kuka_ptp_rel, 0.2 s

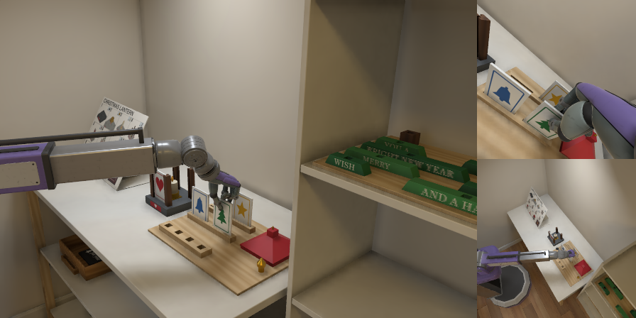R joints 13 92 225 20 -61 -35, 839 -117 907, 0 0 -100, 96 29 0, 0, tips 15 41 121, 24 55 121, 6 55 122, -8 30 73, -17 31 64. Torso joints 578. Base. Camera 371 -1199 1494, 41 84 -35, 90 -43 1

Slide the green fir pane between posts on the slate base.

PTP_REL {A1 -0.04, A2 0.75, A3 1.4, A4 -0.17, A5 -0.69, A6 0.34}
SET_ring({ring_x 0.1, ring_y -0.6, ring_z -2.0})
SET_little({little_x 0.2, little_y -0.9, little_z -2.7})
